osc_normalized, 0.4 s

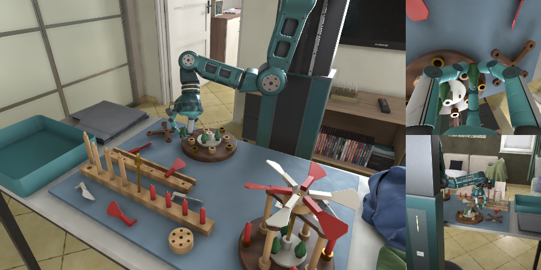R 225 -293 85, 1 -23 -97, -64 -75 17, 18, tips 0 -17 151, 15 9 151, -15 9 152. Base. Camera 892 179 566, -74 -43 -52, -51 86 1

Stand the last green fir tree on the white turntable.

[-0.342, 0.107, 0.030, 0.216, 0.005, -0.788, 0.96, 0.000, 0.000, 0.000, 0.000, 0.000, 0.000, 0.000, 0.000, 0.000, 0.000, 0.000, 0.000]
